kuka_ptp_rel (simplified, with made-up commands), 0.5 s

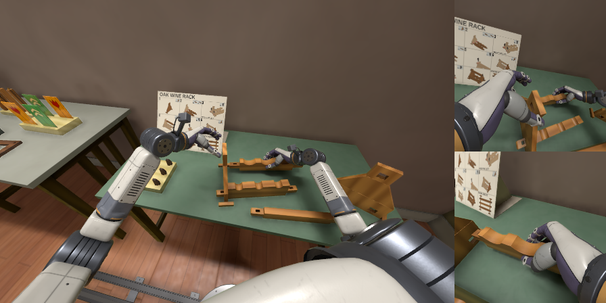R joints -3 35 19 94 67 -60 13, 523 -415 841, 20 61 -77, 95 -32 0, 27, tips 16 24 124, 21 67 125, 4 66 125, -13 65 122, -27 64 109. L joints 49 7 -46 95 52 -62 57, 541 -164 1037, -26 -74 -62, -94 33 1, 90, tips 15 6 125, 24 -99 125, 6 -100 125, -10 -40 66, -22 -39 60. Torso joints 705. Base. Head -23 44. Camera 126 -32 1421, 66 -28 -69, -38 -92 0

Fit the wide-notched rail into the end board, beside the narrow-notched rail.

R: PTP_REL {A1 -0.36, A2 -1.28, A3 -0.90, A4 -0.70, A5 -0.55, A6 1.48, A7 -1.07}
R: GRIP(12.4)
R: SET_thumb({thumb_x -1.1, thumb_y 0.1, thumb_z -0.1})
R: SET_ring({ring_x 0.5, ring_y 1.0, ring_z 0.5})
L: PTP_REL {A1 -0.03, A2 0.04, A3 0.00, A4 0.14, A5 -0.04, A6 -0.03, A7 0.07}
L: GRIP(90.6)
